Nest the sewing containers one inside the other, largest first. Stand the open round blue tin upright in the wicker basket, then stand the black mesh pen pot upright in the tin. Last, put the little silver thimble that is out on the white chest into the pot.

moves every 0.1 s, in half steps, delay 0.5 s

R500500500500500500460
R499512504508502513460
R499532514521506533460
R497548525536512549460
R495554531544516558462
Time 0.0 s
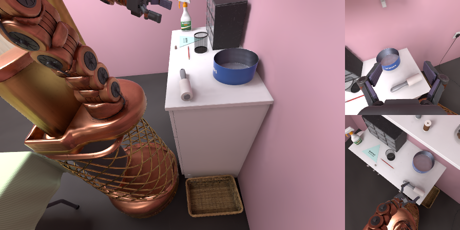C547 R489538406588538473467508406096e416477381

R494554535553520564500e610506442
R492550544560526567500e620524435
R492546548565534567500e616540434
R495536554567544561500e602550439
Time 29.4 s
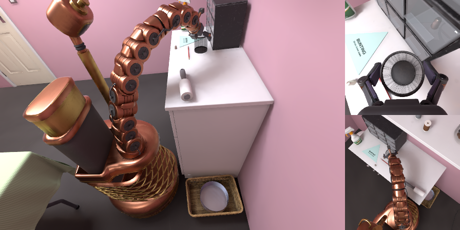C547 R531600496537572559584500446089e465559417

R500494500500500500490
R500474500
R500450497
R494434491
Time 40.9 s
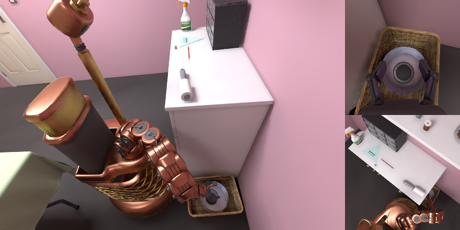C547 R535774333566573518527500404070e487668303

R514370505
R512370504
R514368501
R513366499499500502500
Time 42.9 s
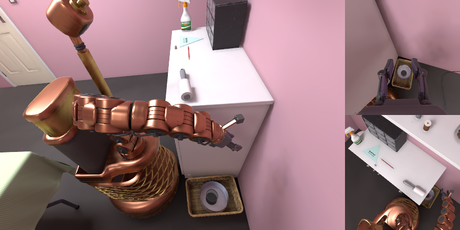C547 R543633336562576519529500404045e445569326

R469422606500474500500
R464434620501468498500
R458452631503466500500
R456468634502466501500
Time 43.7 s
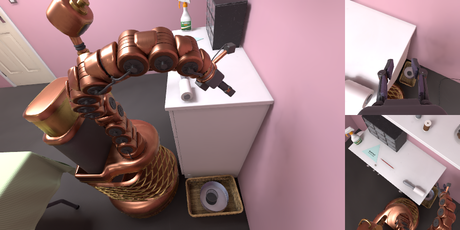C547 R534590369558575531548499412045e438551344

R452504639502472501500e506494549
R452506639503474500500e508494553
R452504639503474500500
R454504637502472501500
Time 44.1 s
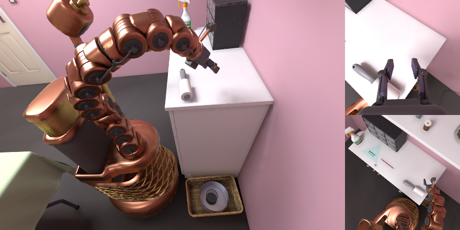C547 R524586397550576543566499425045e437549353

R455506638502472501500
R454506640503474500500
R452502639503474500500e524502572
R452502639503472500500
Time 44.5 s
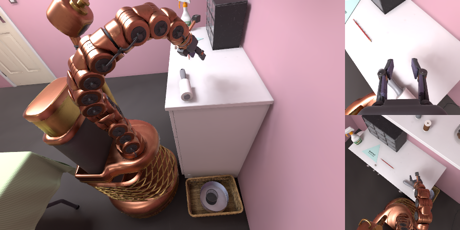C547 R514587426541576551578499438045e438547365

R454506640502472501500
R452508639503474500500
R456518634503474500500
R462536626504472501500
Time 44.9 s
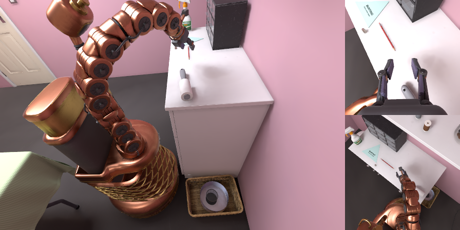C547 R504588454531576557589499454045e441546381

R474552603504474501500
R484560575503478500500
R492554548503484500500
R496546532502490501500
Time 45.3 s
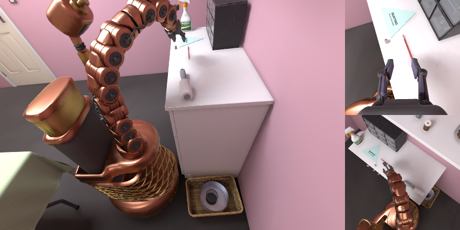C547 R494589482519576562596499471045e446548400

R501528516502494501500
R501514506
hold
hold
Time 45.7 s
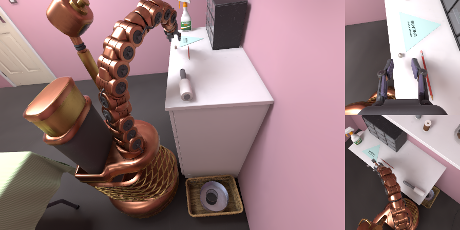C547 R489600501508576565599499488045e452554411

R500510507
R499522514
R500532520
R501530518
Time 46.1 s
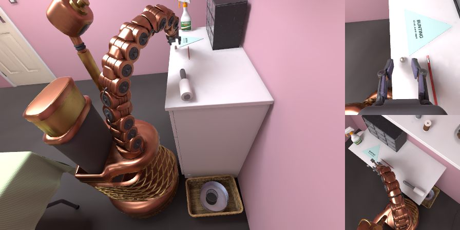C547 R489605505505575565600500492045e454556413

R503524517
R502516511
R501508506
hold
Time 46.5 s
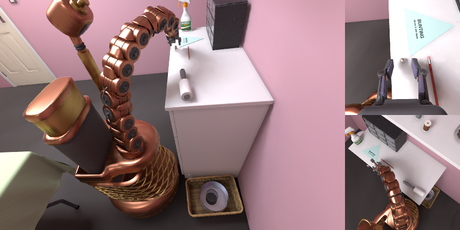C547 R489608506505576565600500492045e455557415

R500500500500500500464
hold
hold
hold
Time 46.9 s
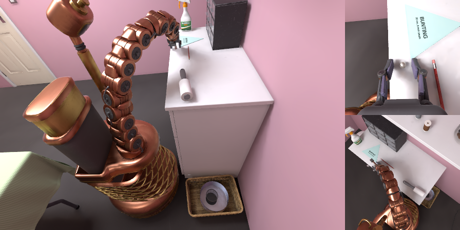C547 R489613510505576565600500492045e455559418

hold
hold
hold
hold
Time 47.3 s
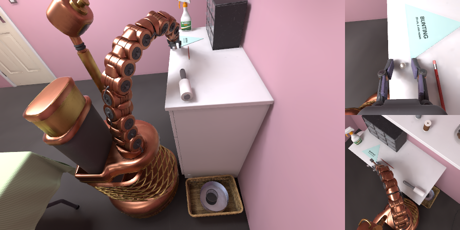C547 R489613510505575565600500492038e455559418

hold
hold
R500496500
R498482499
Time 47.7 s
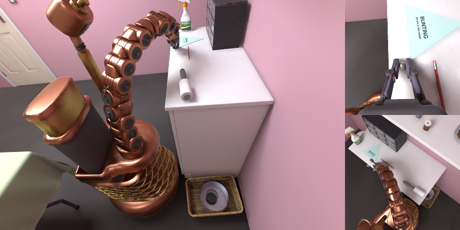C547 R489613510505575565600500492016e455559418

R500466497
R501448498
R501436498
R498434489500500500500
